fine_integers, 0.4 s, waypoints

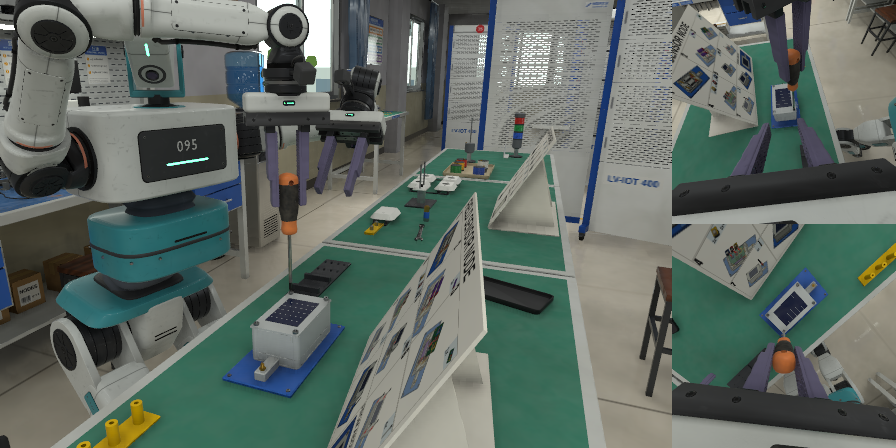R 437 -27 235, 0 0 -100, -62 -79 0, 33. L 430 108 229, 20 -68 -71, -96 -29 0, 46. Base. Camera 959 -608 427, -57 77 -29, 81 59 1
43733,-2695,23525,29690,-10228,54,3252,43020,10766,22906,20408,-15228,8452,4635,0,0,0

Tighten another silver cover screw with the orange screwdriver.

43697,-2861,23566,31096,4446,82,39,43022,10761,22882,20407,-15228,8445,4635,1,1,0
